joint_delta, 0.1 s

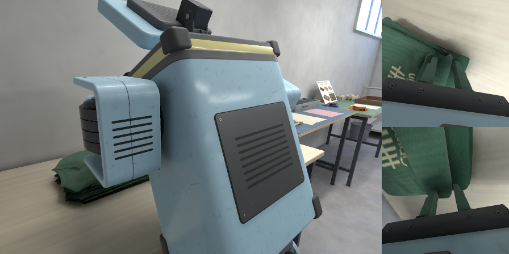R joints 138 16 -131 116 -77 29 83, 400 -5 100, -1 37 -93, 4 -93 -37, 34. L joints 114 -16 -114 37 88 -86 -122, 623 -1 99, 19 36 -91, 10 -93 -35, 34. Torso joints 432. Base. Camera -353 387 484, 74 -61 -29, -63 -77 2

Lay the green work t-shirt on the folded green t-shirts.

R504501506501507506498500 L507506503512501496504500 B500500500
